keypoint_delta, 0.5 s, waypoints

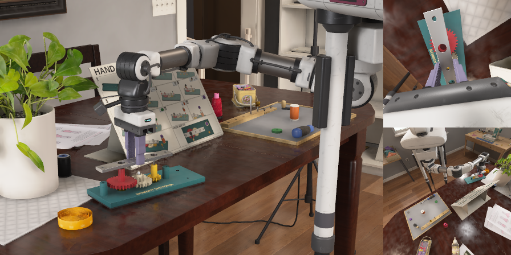R -141 491 1466, -1 100 1, -62 -2 78, 30. Base. Camera 583, 0 27 96, 100 1 0

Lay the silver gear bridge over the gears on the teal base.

R500512500481500523518501477 B500500500
